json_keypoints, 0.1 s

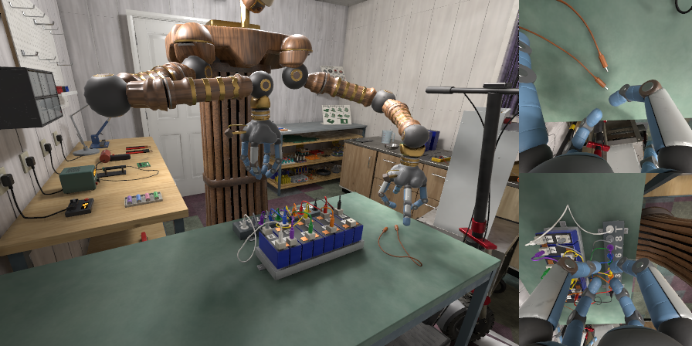R 458 -127 248, 0 2 -100, -68 73 2, 30, tips 0 -25 179, 25 0 179, 0 25 179, -25 0 179. L 647 380 83, 0 0 -100, -73 -68 0, 24, tips 0 22 163, 146 0 157, 0 -22 163, -144 0 160. Base. Camera 1189 -501 529, -84 42 -33, 45 90 1
{"right": {"points": [457.4, -130.3, 367.6, 474.9, -145.8, 247.2, 440.7, -108.8, 248.0], "thumb": [0.0, -25.1, 179.0], "index": [24.6, -0.1, 178.8], "middle": [-0.1, 25.0, 179.1], "ring": [-24.7, -0.3, 179.2]}, "left": {"points": [646.7, 380.0, 202.6, 630.3, 365.0, 82.6, 662.9, 395.3, 82.6], "thumb": [0.0, 21.9, 162.7], "index": [145.9, 0.0, 157.3], "middle": [0.1, -22.1, 162.7], "ring": [-143.7, -0.2, 159.7]}, "base": [0.0, 0.0, 0.000]}

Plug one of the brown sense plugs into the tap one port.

{"right": {"points": [489.1, -114.1, 364.5, 502.6, -123.5, 243.0, 473.3, -82.9, 247.0], "thumb": [0.0, -25.0, 179.2], "index": [24.5, -0.1, 178.8], "middle": [0.2, 25.8, 179.1], "ring": [-25.1, -0.5, 179.2]}, "left": {"points": [650.1, 375.8, 167.2, 634.2, 361.0, 47.2, 666.8, 390.6, 47.2], "thumb": [0.0, 21.8, 162.4], "index": [145.7, 0.0, 157.7], "middle": [0.1, -22.2, 162.8], "ring": [-147.2, -0.2, 156.2]}, "base": [-0.1, 0.0, 0.000]}
